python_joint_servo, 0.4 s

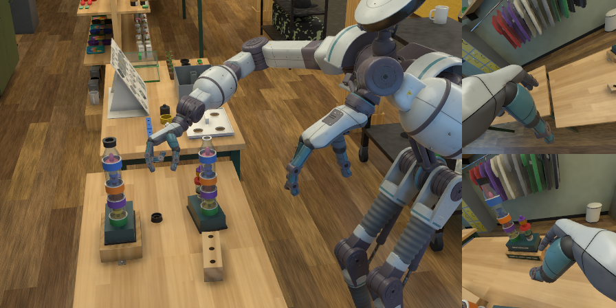R joints 82 73 -72 105 62 -21 75, 766 -330 178, 23 68 -69, 95 -30 2, 32, tips 22 21 153, 22 94 155, 8 54 93. L joints 102 75 -44 110 77 -89 30, 662 458 503, 1 0 -100, -100 0 -1, 119, tips 22 14 152, 30 -130 154, 6 -130 154. Torso joints 450. Base. Camera 1311 1374 1123, -38 -81 -45, -90 43 -1
right.servo_j([1.429, 1.276, -1.260, 1.836, 1.087, -0.372, 1.317])
right.gripper.move(0.032)
right.move_thumb(0.022, 0.021, 0.153)
right.move_index(0.022, 0.094, 0.155)
right.move_middle(0.008, 0.054, 0.093)
left.servo_j([1.780, 1.311, -0.774, 1.916, 1.348, -1.558, 0.516])
left.gripper.move(0.119)
left.move_thumb(0.022, 0.014, 0.152)
left.move_index(0.030, -0.130, 0.154)
left.move_middle(0.006, -0.130, 0.154)
torso.move(0.450)
base.move(0.000, 0.000, 0.000)

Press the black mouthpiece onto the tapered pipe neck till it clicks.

right.servo_j([1.217, 1.166, -1.170, 1.678, 0.933, -0.159, 1.495])
right.gripper.move(0.034)
right.move_thumb(0.022, 0.020, 0.154)
right.move_index(0.021, 0.095, 0.155)
right.move_middle(0.008, 0.055, 0.093)
left.servo_j([1.780, 1.312, -0.774, 1.917, 1.349, -1.558, 0.516])
